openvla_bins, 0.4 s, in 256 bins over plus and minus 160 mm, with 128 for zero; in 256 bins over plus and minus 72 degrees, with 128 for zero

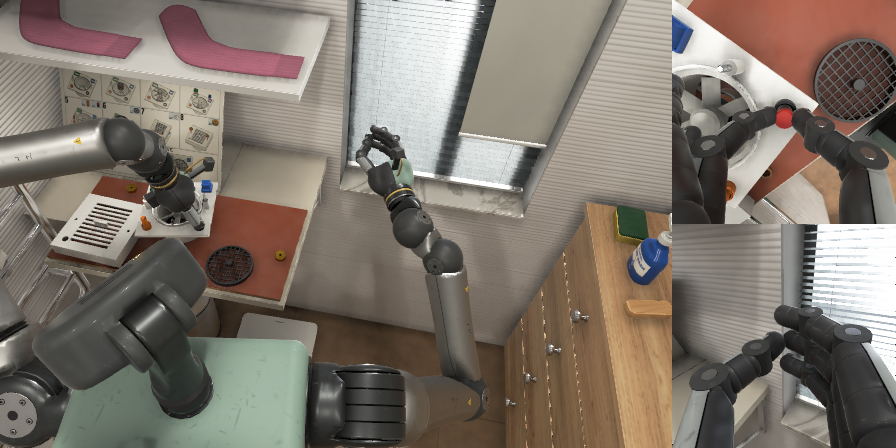R 80 -180 1071, -28 -81 52, 96 -25 14, 0, tips 0 -8 144, 23 2 146, 0 6 147, -23 2 146. L -300 -13 1082, 16 49 86, 53 69 -49, 9, tips 0 15 144, 23 -82 144, 0 -12 146, -23 -78 145. Base. Camera 944, 2 -63 -77

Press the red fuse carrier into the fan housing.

128 128 128 128 128 128 0 128 128 128 128 128 128 128 128 128 128 128 128 128 132 133 128 128 128 0 128 124 125 128 129 128 128 134 122 128 128 128 128 128 128
